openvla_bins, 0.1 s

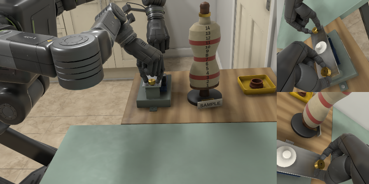R 42 -41 940, 10 87 48, 93 9 -36, 12, tips 15 28 125, 15 66 125, 7 45 63, -10 41 57, -22 41 51. L 59 -117 1076, 10 87 48, 2 -48 88, 12, tips 15 -29 124, 16 -66 126, 7 -45 63, -9 -41 56, -22 -42 51. Base. Camera 518, -10 -87 -48

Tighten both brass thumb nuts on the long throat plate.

128 127 128 126 105 114 40 128 128 128 128 128 128 128 128 128 128 128 128 128 128 128 128 128 128 125 104 116 39 128 128 128 128 128 127 128 128 128 128 128 128 128 128 128 128 128 128
